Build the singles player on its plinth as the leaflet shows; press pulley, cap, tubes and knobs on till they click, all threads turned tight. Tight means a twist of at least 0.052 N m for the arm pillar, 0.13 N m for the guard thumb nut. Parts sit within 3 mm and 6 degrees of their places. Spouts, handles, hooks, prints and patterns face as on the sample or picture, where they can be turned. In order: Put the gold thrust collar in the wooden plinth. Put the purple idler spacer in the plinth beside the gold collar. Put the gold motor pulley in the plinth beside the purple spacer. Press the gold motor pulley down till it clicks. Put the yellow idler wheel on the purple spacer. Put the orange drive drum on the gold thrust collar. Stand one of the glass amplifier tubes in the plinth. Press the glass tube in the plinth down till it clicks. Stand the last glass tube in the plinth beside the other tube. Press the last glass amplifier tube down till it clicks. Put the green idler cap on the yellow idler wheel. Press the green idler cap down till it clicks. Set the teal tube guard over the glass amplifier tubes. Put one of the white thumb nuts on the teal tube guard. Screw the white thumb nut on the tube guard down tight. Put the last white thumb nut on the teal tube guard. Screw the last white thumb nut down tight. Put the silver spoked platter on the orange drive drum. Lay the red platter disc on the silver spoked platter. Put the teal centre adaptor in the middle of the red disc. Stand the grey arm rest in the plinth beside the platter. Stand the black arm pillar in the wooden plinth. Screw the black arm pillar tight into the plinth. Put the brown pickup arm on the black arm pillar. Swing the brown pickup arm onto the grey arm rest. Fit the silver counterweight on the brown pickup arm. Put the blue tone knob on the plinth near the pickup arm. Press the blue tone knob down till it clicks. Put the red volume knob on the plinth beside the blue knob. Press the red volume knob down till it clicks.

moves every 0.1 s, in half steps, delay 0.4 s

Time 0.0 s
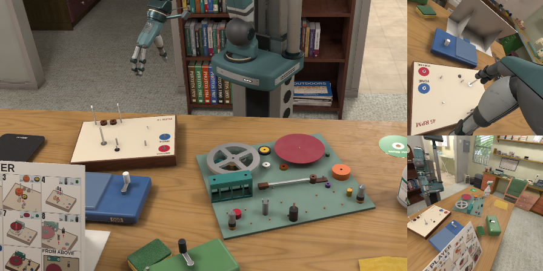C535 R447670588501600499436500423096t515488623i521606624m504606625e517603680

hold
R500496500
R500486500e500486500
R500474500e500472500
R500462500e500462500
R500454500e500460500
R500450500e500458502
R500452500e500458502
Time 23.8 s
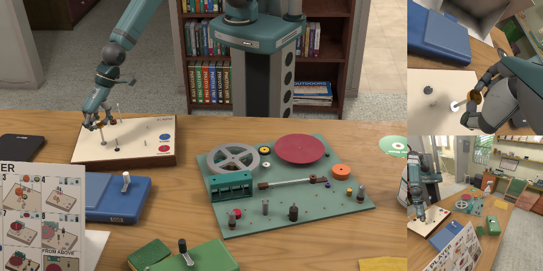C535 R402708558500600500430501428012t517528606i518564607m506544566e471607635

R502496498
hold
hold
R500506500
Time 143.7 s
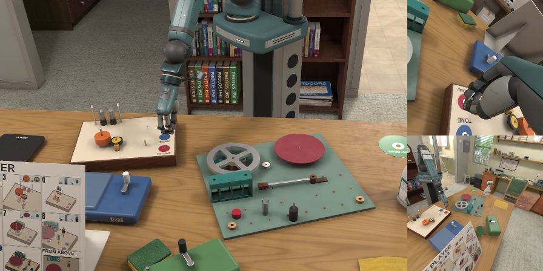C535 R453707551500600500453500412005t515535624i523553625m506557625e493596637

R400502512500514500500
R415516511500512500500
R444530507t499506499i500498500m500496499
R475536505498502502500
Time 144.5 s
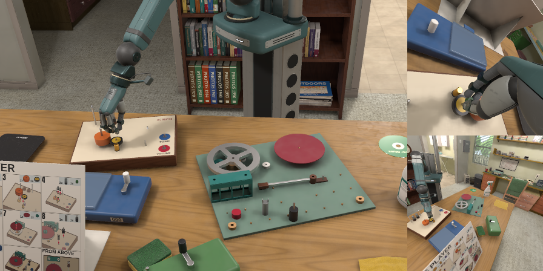C535 R415710555500600501437501423005t515535624i524554626m506557626e477610637

R499500496
R499500494t500508498i500497499m500495498
hold
Rm500494498
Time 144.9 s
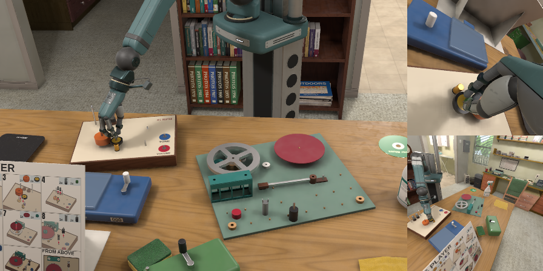C535 R414712556500600500436500423004t514536625i524553626m506557626e477610637

R500504500
R500510500
R500512500
R500512500m499495498
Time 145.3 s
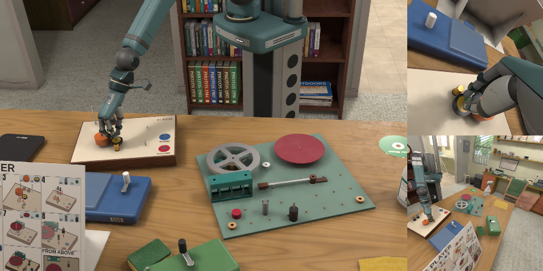C535 R414712555500600500436500423003t514536625i524553626m507556626e477611636

R500514500t500508497i499498499
Rt500509497m499494497
Ri499497499
hold
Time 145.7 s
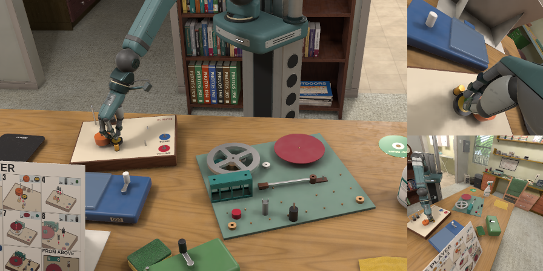C535 R414713555500600500436500423003t514536625i524552625m507556626e476611636

R500508502
R500502502
R500498502
R500504502
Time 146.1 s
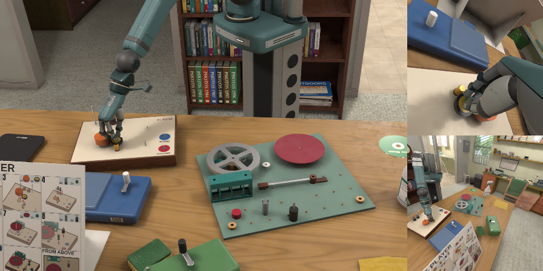C535 R414713555500600499436500423003t514536624i524553625m506556626e476612636

R500512502
hold
hold
hold
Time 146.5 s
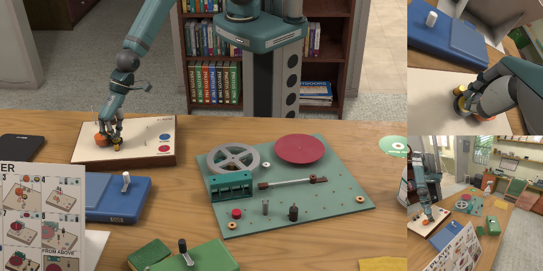C535 R414713555500600500436500423003t514536624i524553626m506556626e476612636

R500504502
R500500502
R500504502
R500510502
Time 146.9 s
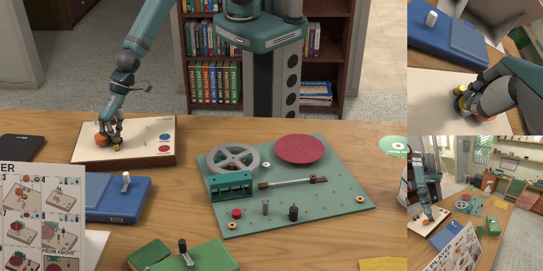C535 R414713555500600499436500423003t514536624i524553626m506556626e476612636

R500512500
hold
hold
R500500502
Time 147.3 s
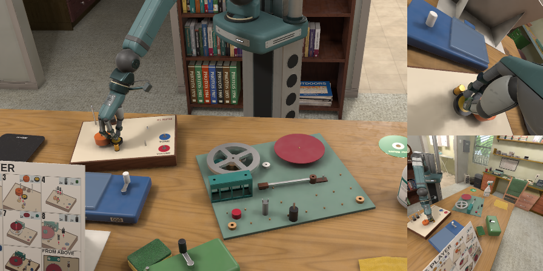C535 R414713555500600500436500423003t514536624i524553626m506556626e476612636

R500492502
hold
hold
R500502500
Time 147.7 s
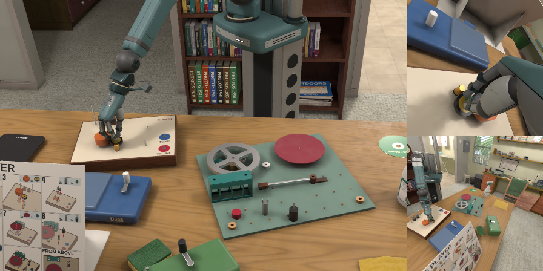C535 R414713555500600500436500423003t514536624i524553626m506556626e476612636

R498506500
R498510500
R500514500
hold
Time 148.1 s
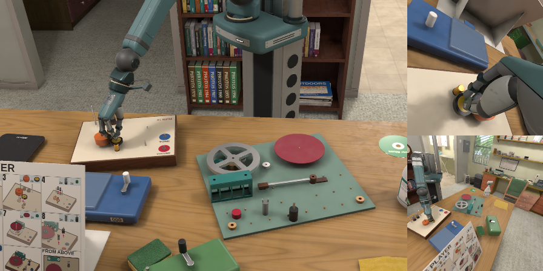C535 R414712555500600500436500423003t514536624i524552625m506556625e476611636

hold
Rt501509498
hold
R500508502
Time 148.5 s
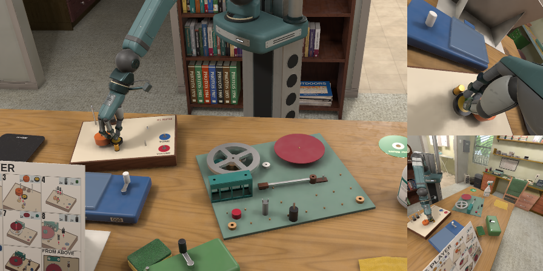C535 R414713555500600500436500423003t514536624i524552625m506556625e476612636

R501502504
R501496504
R500496502
hold
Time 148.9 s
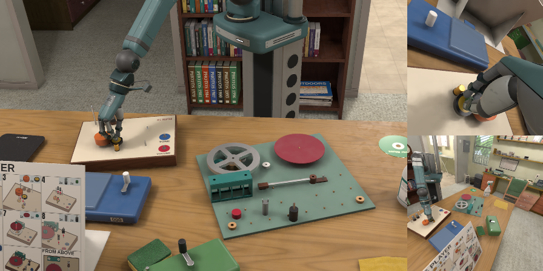C535 R414713555500600500436500423003t515536625i524552626m506556625e476612636

R500504500
R500508502
R500510502
R500514502
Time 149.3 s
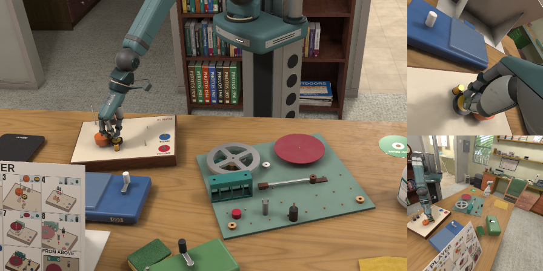C535 R414712555500600500436500423002t515537625i524553626m506556625e476611636

hold
hold
Ri498496498
hold
